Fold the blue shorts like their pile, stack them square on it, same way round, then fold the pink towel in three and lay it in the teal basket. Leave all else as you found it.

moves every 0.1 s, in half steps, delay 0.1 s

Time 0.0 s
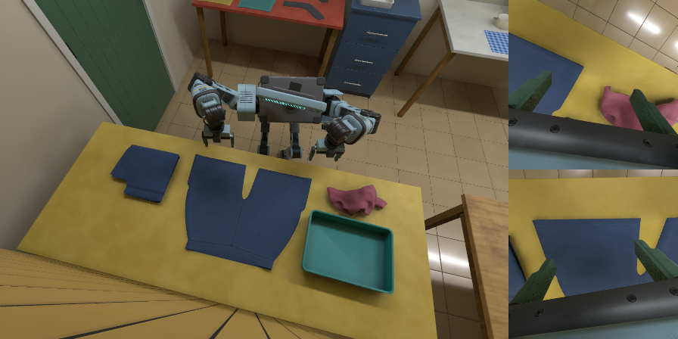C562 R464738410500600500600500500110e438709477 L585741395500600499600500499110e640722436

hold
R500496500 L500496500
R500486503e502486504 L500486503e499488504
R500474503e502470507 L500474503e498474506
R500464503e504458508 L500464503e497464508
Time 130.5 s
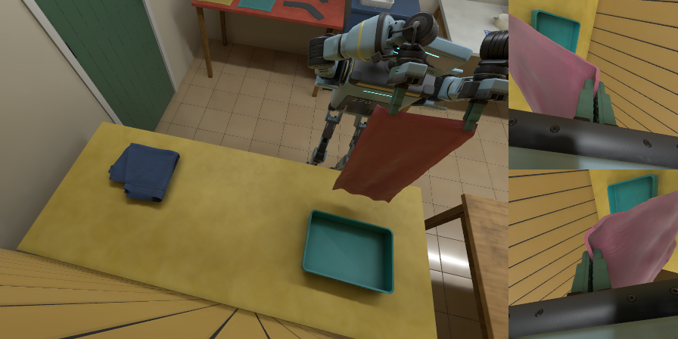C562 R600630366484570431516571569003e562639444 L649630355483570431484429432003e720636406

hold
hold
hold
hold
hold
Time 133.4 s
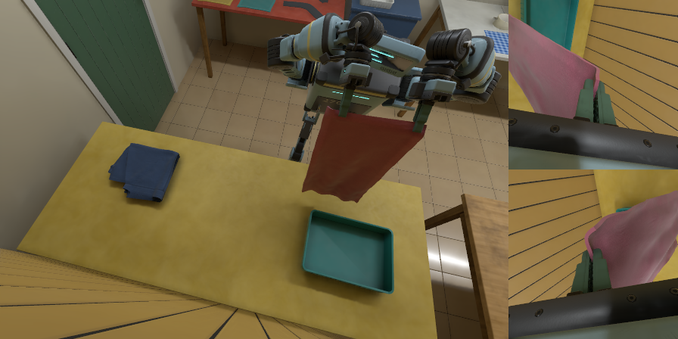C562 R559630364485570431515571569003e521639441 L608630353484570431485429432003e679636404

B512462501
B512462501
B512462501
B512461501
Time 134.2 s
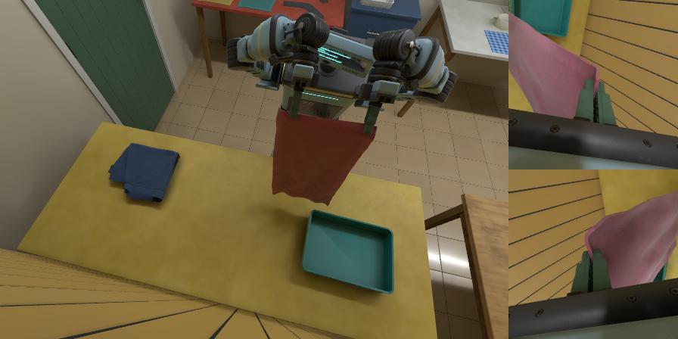C562 R524630361485570431515571569003e485639439 L573630351484570430485429431003e644636402

B511464501
B511465501
B510466501
B510467501
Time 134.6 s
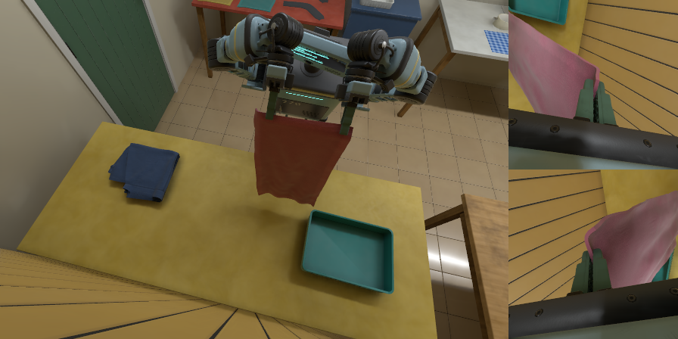C562 R508630360485570430514571569003e469639438 L557630350485570430485429431003e628636402

B510469500
B509471500
B508473501
B507476501
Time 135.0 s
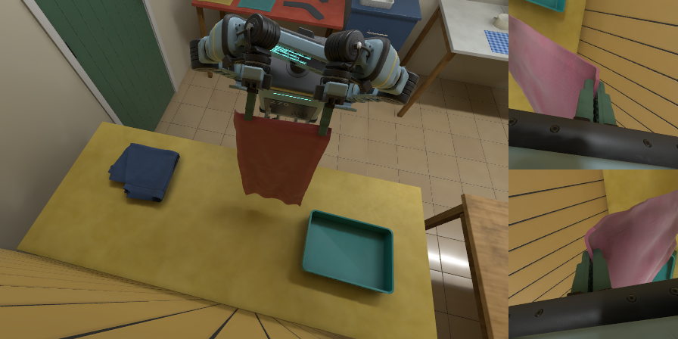C562 R494630359486570430514571569003e455639436 L544630349485570430485429431003e614636401

B507478501
B506480500
B505482500
B505485500
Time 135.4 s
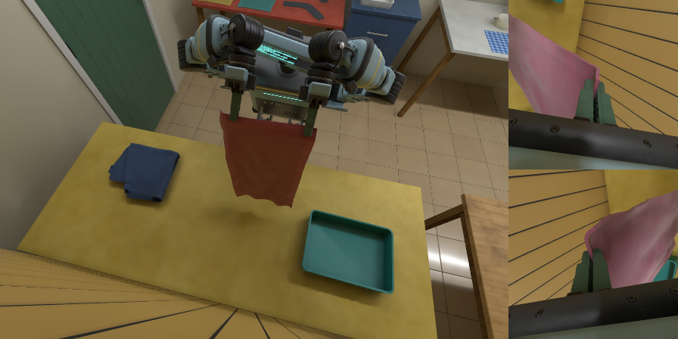C562 R485630359486570430514571569003e446639436 L535630348485570430485429431003e605636400

B504488501
B503491501
B502494500
B501496500
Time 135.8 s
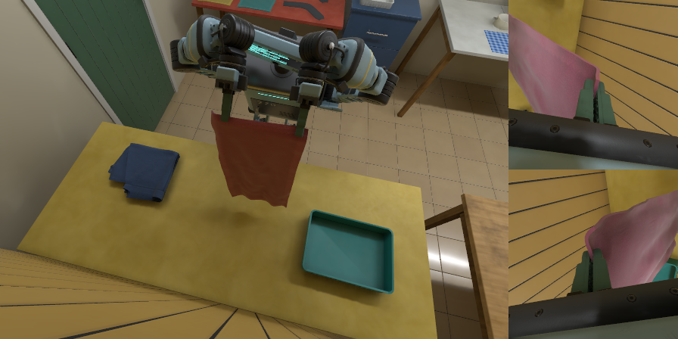C562 R481630358486570430514571569003e442639435 L530630348485570430486429431003e600636400

hold
hold
hold
hold
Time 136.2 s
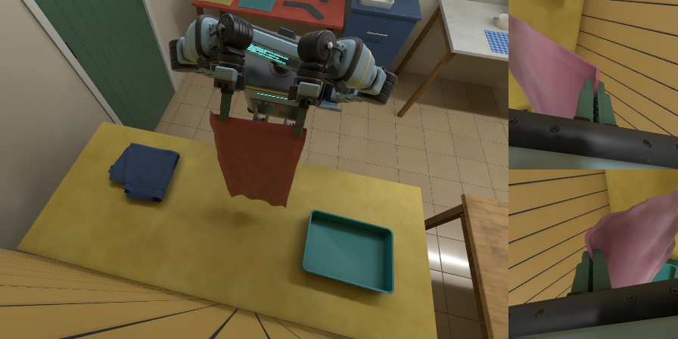C562 R481630358486570430514571569003e441639435 L530630348485570430486429431003e600636400

hold
hold
R500500500500500500500 L500500500
hold
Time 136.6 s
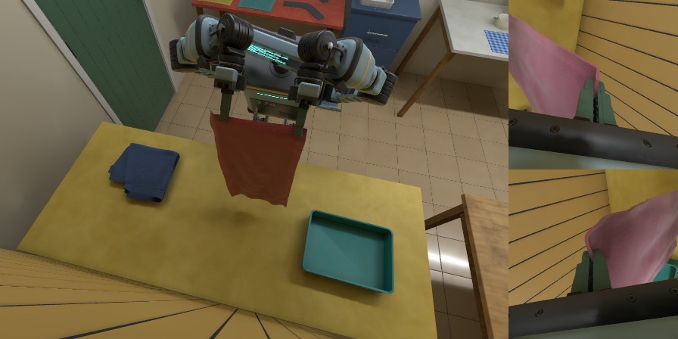C562 R481630358486570430514571569003e441639435 L530630348485570430486429431003e600636400

hold
hold
hold
hold
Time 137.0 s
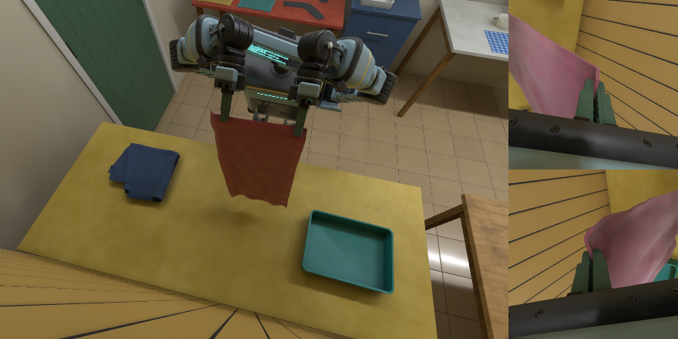C562 R481630358486570430514571569003e441639435 L530630348485570430486429431003e600636400

hold
hold
R498502499 L500502497
R498504493 L499504492
R495508486 L498508486
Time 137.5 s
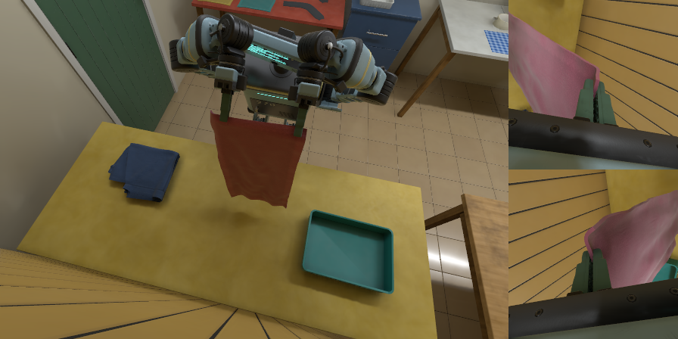C562 R481631358486570430514571569003e441639435 L530631348485570430486429431003e600637400

R494512481 L497512480
R493516472 L495516474
R492520467500502500500 L492520467
R490526460 L491526458500502500500
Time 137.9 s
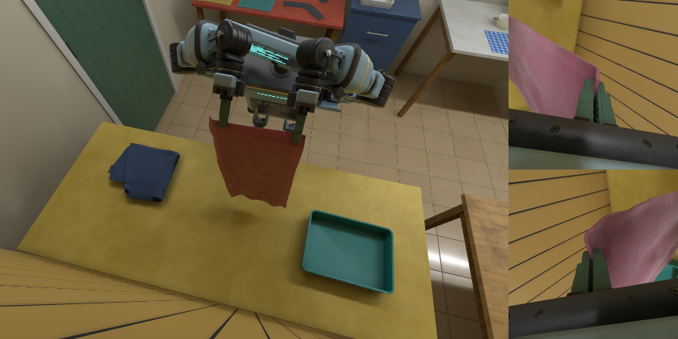C562 R480633353486570430514571569003e442641432 L529633343485570430486429431003e598639398

R487528453 L488530452
R486534445502502501500 L487534443
R487536441 L487534441
R487534443 L487534443
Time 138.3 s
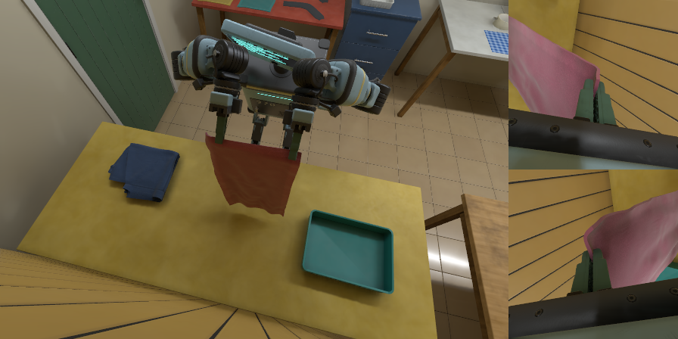C562 R477640342485571431515571569003e444646427 L526640331484570431485429431003e594644393

R488530452 L488530449500502500500e478514489
R490524460500502500500 L489526457
R492520467e514506491 L493520465
R495516474 L496516472
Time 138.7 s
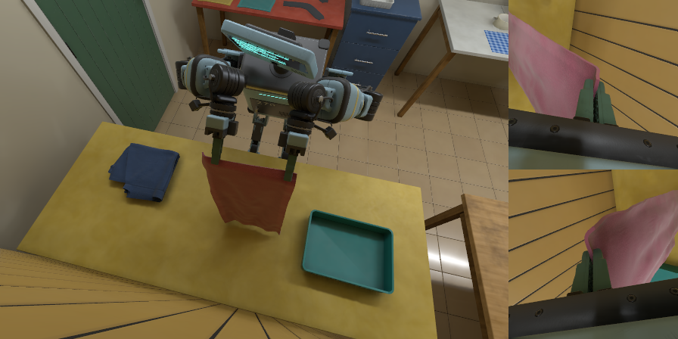C562 R475647332484571431516570569003e447649423 L523647321484570431484429431003e590647391

R495512479 L495514479
R495510486 L496510485501500498500
R498506493 L497504490
R498504499 L498504499
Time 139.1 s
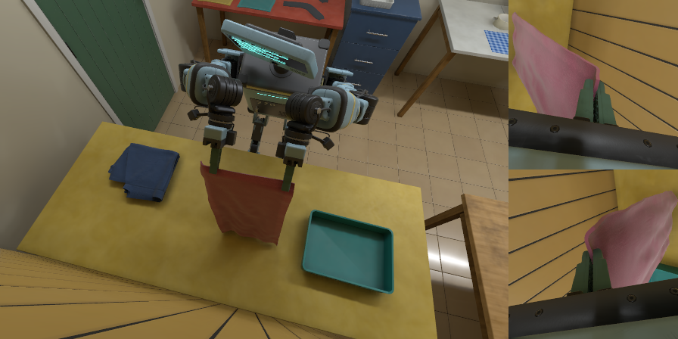C562 R474649327484571431516571569003e449650422 L522649316484571431484429431003e587649390

R501506506 L502506507
R503510512 L504510511503500500500
R504516518503500500500 L505516516
R503522522506500499500 L505522524506500499500
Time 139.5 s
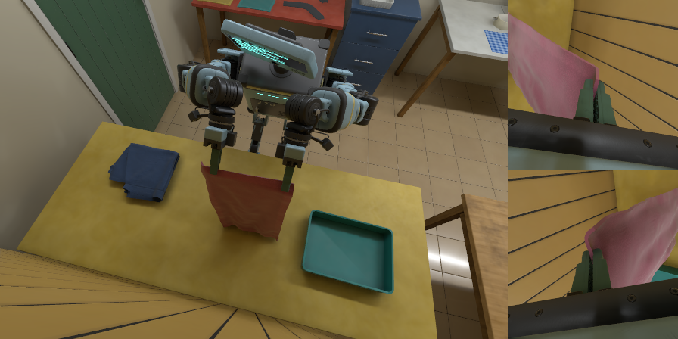C562 R474652330484571431516570569003e445651423 L523652318484571432484430431003e591649389

R507528528506500499500 L506528529506500499500
R508532533507500498500 L508532533506500499500
R508536536507500498500 L508536536507500498500
R508536536507500498500 L510536537508500499500
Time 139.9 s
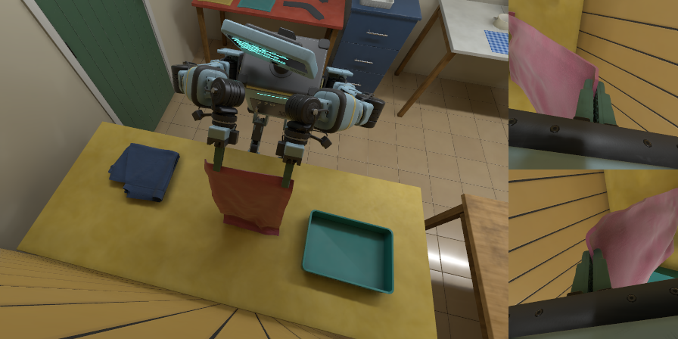C562 R475658336485574434516568572003e439653424 L524657324485573434483432429003e597651388

R508536536507500498500 L510536537508500499500e528504499
R508536536507500500500 L508536536507500498500e523502499
R507538538507500500500 L507536538507500498500e524508498
R508538536507500498500 L507538538508500499500e522510497
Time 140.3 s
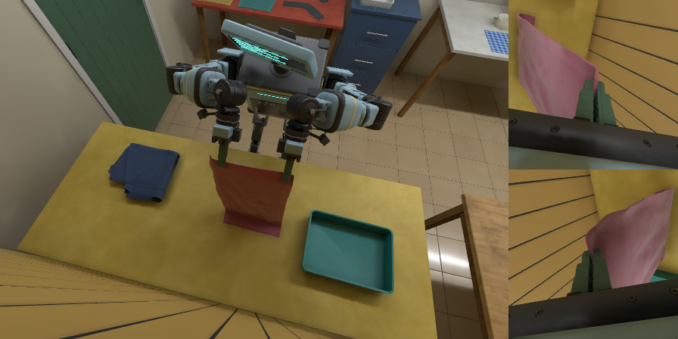C562 R477666344485577437517564575003e433656426 L526666332486577437483436425003e603653388

R508538536507500498500 L508538536508500499500e521508498
R508538536508500499500 L508538536507500498500
R508536536508500499500e484506508 L508538536507500498500
R508536536507500498500 L510538537508500499500
